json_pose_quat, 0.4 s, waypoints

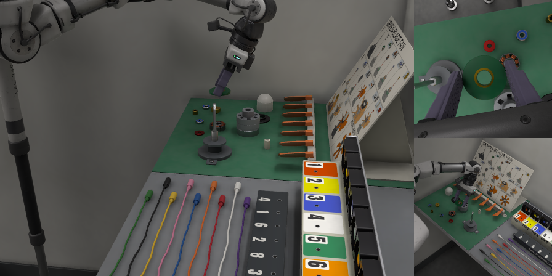R 720 126 960, -44 -3 -90, -7 100 0, 54. Base. Camera 909 -1207 1437, -15 90 -42, 99 16 -1
{"arm": {"position": [0.720, 0.126, 0.960], "rotation": [0.226, 0.034, -0.974, 0.006], "gripper": 0.054}, "base": [0.000, 0.000, 0.000]}

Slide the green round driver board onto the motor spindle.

{"arm": {"position": [0.721, 0.035, 0.986], "rotation": [0.226, 0.078, -0.971, 0.017], "gripper": 0.045}}
